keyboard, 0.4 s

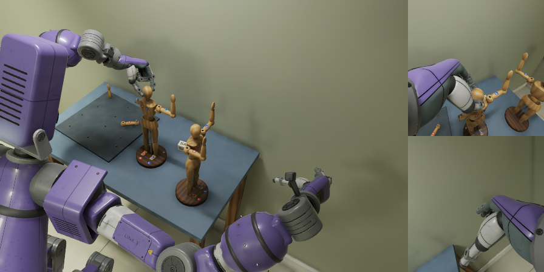R 289 735 589, -22 57 79, 96 0 27, 96, tips 15 -12 123, 21 106 124, 4 106 125, -13 107 122. L -141 761 949, 40 83 -38, -70 1 -72, 15, tips 15 -26 124, 15 -67 126, 7 -45 62, -10 -43 56. Base. Camera 1094, 4 71 70, 100 -6 0

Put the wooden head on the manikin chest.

L> z9 thumb 0 11 1 index -1 -12 0 middle 0 1 4 ring 0 1 4
